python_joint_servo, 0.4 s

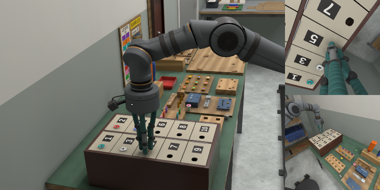R joints -49 35 55 54 -24 84 96, 637 234 156, 0 1 -100, -96 29 0, 16. Torso joints 787. Base. Camera 315 1107 755, 31 -85 -41, -95 -32 -6
arm.servo_j([-0.850, 0.615, 0.961, 0.945, -0.415, 1.466, 1.673])
arm.gripper.move(0.016)
torso.move(0.787)
base.move(0.000, 0.000, 0.000)

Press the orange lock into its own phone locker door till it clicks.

arm.servo_j([-0.851, 0.618, 0.965, 0.946, -0.413, 1.460, 1.673])
arm.gripper.move(0.008)
